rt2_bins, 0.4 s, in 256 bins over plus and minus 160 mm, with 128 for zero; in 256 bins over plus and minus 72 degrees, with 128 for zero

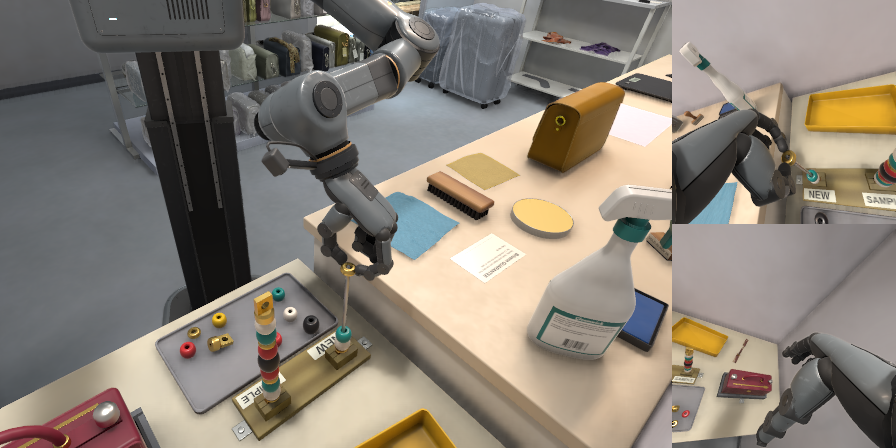R 549 -130 551, 0 0 -100, 100 0 0, 96, tips 17 -13 122, 29 106 123, 6 107 125, -18 107 121. L 579 236 207, 5 -16 -99, -59 -80 10, 7, tips 17 -29 108, 25 -60 109, 6 -44 67, -13 -42 60. Base. Camera 977 97 606, -76 22 -61, 24 97 4

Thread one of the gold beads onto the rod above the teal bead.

0 128 128 128 128 128 128 0 128 128 128 128 128 128 128 128 128 128 128 128 128 128 91 118 119 130 255 128 128 128 128 128 128 128 128 129 128 128 128 128 128 128
